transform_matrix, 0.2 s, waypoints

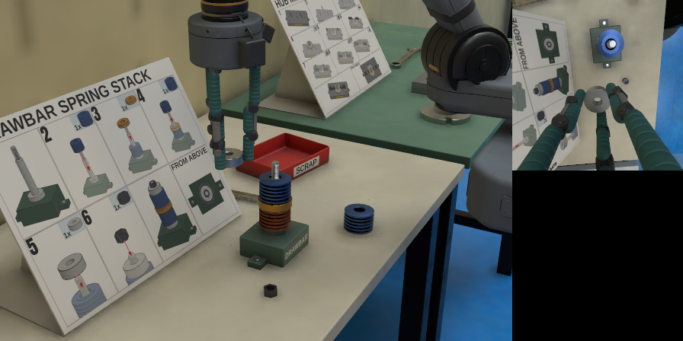R 474 280 195, -1 0 -100, -81 -59 1, 41. Camera -71 1151 631, 45 -79 -41, -87 -50 0
matrix: 0.592 -0.806 -0.008 0.474 -0.806 -0.592 -0.005 0.280 -0.001 0.009 -1.000 0.195; gripper: 0.041

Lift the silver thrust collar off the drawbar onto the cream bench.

matrix: 0.592 -0.806 0.002 0.489 -0.806 -0.592 0.005 0.312 -0.003 -0.005 -1.000 0.169; gripper: 0.002
